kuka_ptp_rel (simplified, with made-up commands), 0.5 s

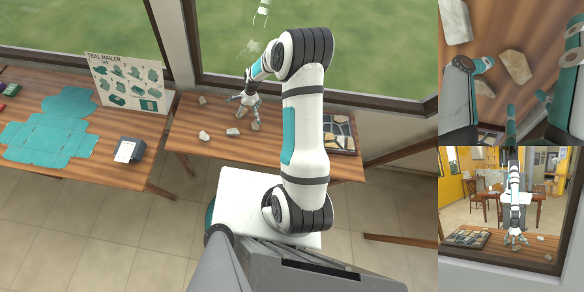R joints -15 51 94 -1 35 46, 603 145 67, 0 -1 -100, 86 -51 0, 101, tips 0 -59 147, 113 -37 129, 35 47 146, -35 47 146, -113 -37 129. Torso joints 753. Base. Camera 0 199 894, 38 7 -92, 17 -98 0

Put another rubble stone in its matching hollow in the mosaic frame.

PTP_REL {A1 -1.63, A2 2.75, A3 -2.16, A4 0.21, A5 -0.45, A6 -1.78}
GRIP(101.4)
